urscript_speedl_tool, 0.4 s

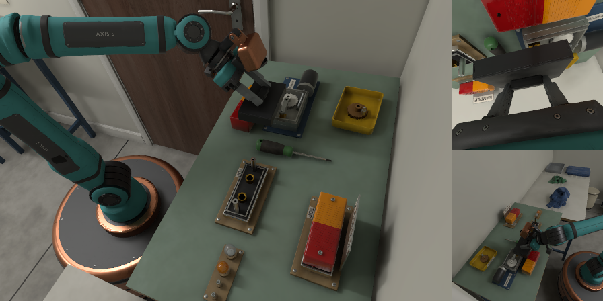R 16 552 619, 69 66 -30, 39 1 92, 55. Camera 693, -11 78 62, 99 14 0

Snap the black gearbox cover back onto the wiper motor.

speedl(in_tool([-0.014, 0.136, 0.103, 0.00, 0.00, 0.00]), a=5)
rq_move(150)
